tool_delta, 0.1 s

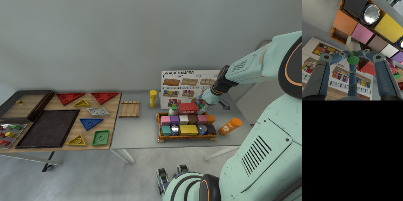R 321 518 365, -5 100 6, -100 -5 -2, 24, tips 0 -18 146, 18 11 146, -18 11 146. Base. Camera 1490, 0 78 63, 100 0 0

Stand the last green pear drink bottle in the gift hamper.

R500500505500500500486t500515493i481488490m518491490 B500500500
